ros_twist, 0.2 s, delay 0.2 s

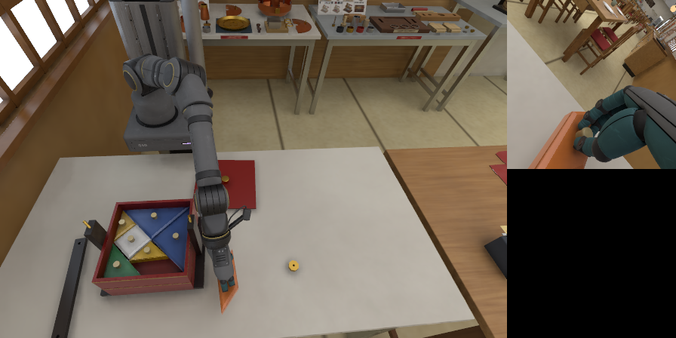R 641 234 104, 0 0 -100, 100 8 0, 7, tips 13 28 104, 20 48 105, 5 48 106. Base. Camera 837 256 754, -63 9 -77, 10 99 4

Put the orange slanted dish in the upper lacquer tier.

twist: {linear: {x: -0.043, y: -0.187, z: 0.097}, angular: {x: 0.03, y: -0.05, z: 1.42}}
gripper: {position: 0.000}
thumb: {thumb_x: 0.000, thumb_y: 0.000, thumb_z: 0.000}
index: {index_x: 0.000, index_y: 0.000, index_z: 0.000}
middle: {middle_x: 0.000, middle_y: 0.000, middle_z: 0.000}
cmd_vel: {linear: {x: 0.000, y: 0.000}, angular: {z: 0.00}}
